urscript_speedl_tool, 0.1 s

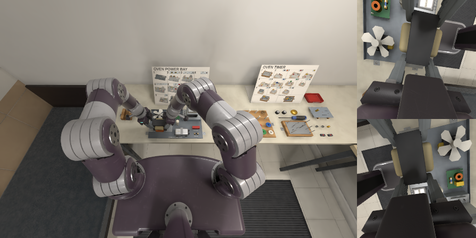R -76 768 402, -30 95 1, 2 0 100, 46. L -173 769 404, 32 95 -1, -3 0 -100, 46. Base. Camera 909, 0 87 49, 100 0 0

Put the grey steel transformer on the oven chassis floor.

speedl(in_tool([-0.011, 0.000, 0.075, 0.00, 0.00, 0.00]), a=5) # right
rq_move(158) # right
speedl(in_tool([-0.035, -0.002, 0.068, 0.00, 0.00, 0.00]), a=5) # left
rq_move(158) # left
set_base([0.000, 0.000, 0.00])
